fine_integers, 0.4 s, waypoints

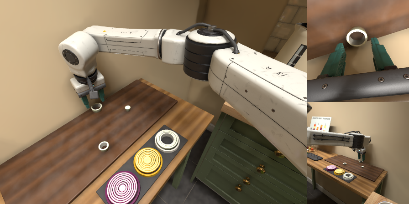R 983 56 59, 20 0 -98, 0 100 0, 50. Base. Camera 507 144 459, 56 -45 -69, -63 -78 0
98323,5560,5853,-42,29403,9,4987,0,0,0

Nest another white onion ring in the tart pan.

98358,5510,3802,-47,29360,1,4987,21,0,0
